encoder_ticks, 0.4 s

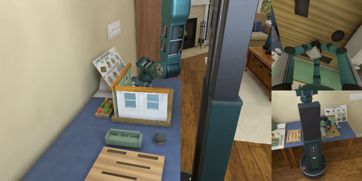R joints 56 0 86 -37 -54 -112, 249 -338 74, 12 -13 -98, 30 95 -9, 36, tips 0 -27 153, 20 11 152, -26 15 153. Torso joints 838. Base. Camera 87 760 631, 18 -88 -44, -98 -18 -5
2684,2043,3024,1631,1431,776,36,0,-27,153,20,11,152,-26,15,153,838,0,0,2048

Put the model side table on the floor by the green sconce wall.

2684,2042,3034,1635,1424,770,14,0,-14,148,10,5,146,-9,5,146,838,0,0,2048
